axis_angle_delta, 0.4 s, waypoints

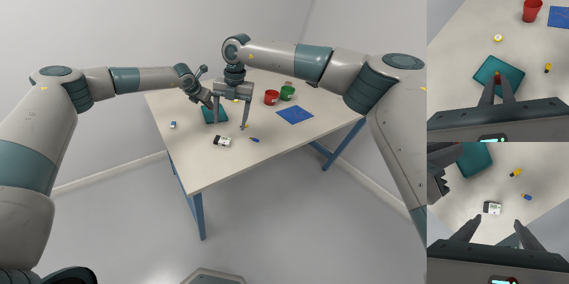R 649 36 923, -5 1 -100, -17 -99 0, 96. L 844 148 867, 54 -28 -79, -46 -89 0, 17. Camera 138 14 1323, 70 12 -70, 16 -99 0

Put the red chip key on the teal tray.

right position: 0.0 0.0 0.0; rotation: -0.48 0.52 -0.71 0.3
left position: 1.7 -1.2 -0.3; rotation: 0.40 -0.43 -0.81 0.4; gripper: 0.0
